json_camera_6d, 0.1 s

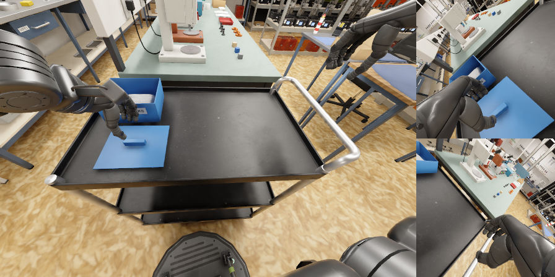R 337 -176 348, -6 63 78, -35 -74 57, 40, tips 15 19 124, 21 75 125, 4 74 126, -13 75 122, -28 77 109. L -221 -35 383, -5 62 78, -7 78 -62, 52, tips 15 -13 124, 21 -80 125, 4 -80 125, -13 -81 121, -28 -83 109. Base. Head -16 40. Camera 1227, 5 -62 -78
{"right": {"position": [0.337, -0.176, 0.348], "rotation": [-0.936, 0.238, -0.259, -0.347, -0.742, 0.573], "gripper": 0.040, "thumb": [0.015, 0.019, 0.124], "index": [0.021, 0.075, 0.125], "middle": [0.004, 0.074, 0.126], "ring": [-0.013, 0.075, 0.122], "little": [-0.028, 0.077, 0.109]}, "left": {"position": [-0.221, -0.035, 0.383], "rotation": [0.996, 0.090, -0.005, -0.073, 0.779, -0.623], "gripper": 0.052, "thumb": [0.015, -0.013, 0.124], "index": [0.021, -0.080, 0.125], "middle": [0.004, -0.080, 0.125], "ring": [-0.013, -0.081, 0.121], "little": [-0.028, -0.083, 0.109]}, "base": [0.000, 0.000, 0.000], "head": [-0.273, 0.697]}

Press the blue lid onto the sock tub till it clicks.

{"right": {"position": [0.337, -0.175, 0.348], "rotation": [-0.936, 0.238, -0.259, -0.347, -0.742, 0.573], "gripper": 0.040, "thumb": [0.015, 0.019, 0.124], "index": [0.021, 0.074, 0.125], "middle": [0.004, 0.074, 0.126], "ring": [-0.013, 0.075, 0.122], "little": [-0.028, 0.077, 0.109]}, "left": {"position": [-0.220, -0.031, 0.384], "rotation": [0.996, 0.090, -0.005, -0.074, 0.778, -0.624], "gripper": 0.052, "thumb": [0.015, -0.014, 0.125], "index": [0.021, -0.080, 0.125], "middle": [0.004, -0.080, 0.125], "ring": [-0.012, -0.081, 0.122], "little": [-0.027, -0.082, 0.109]}, "base": [0.000, 0.000, 0.000], "head": [-0.273, 0.697]}
